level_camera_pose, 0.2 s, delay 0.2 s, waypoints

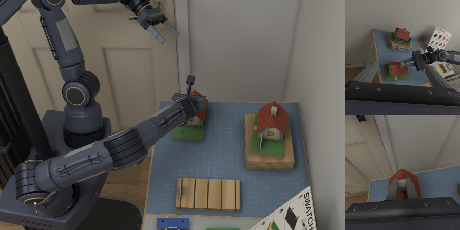R 5 1215 1201, 15 58 80, 98 0 -18, 17. L -73 1042 1345, 65 48 -59, -41 -43 -80, 110. Base. Camera 2136, -4 74 68, 100 6 0
R501804550515558580598500482017 L482761586565548441459457420110 B500500500

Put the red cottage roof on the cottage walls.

R501804550515558580598500482034
